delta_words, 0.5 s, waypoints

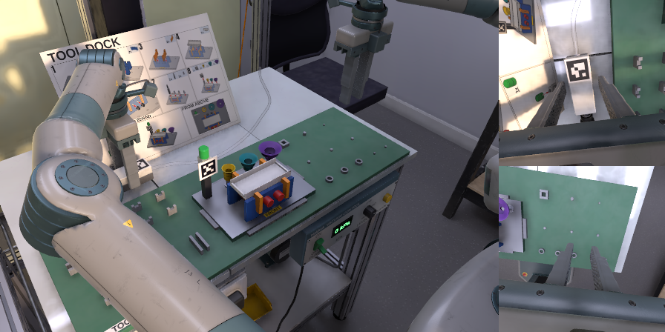R 245 461 800, 0 100 0, 79 0 61, 33. L -269 593 663, -1 100 0, 62 0 -78, 62. Base. Camera 1485, 1 65 76, 100 -2 0

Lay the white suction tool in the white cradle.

R right 0 tipaway 0 L right 1 tipaway 0 close 40 B500500500
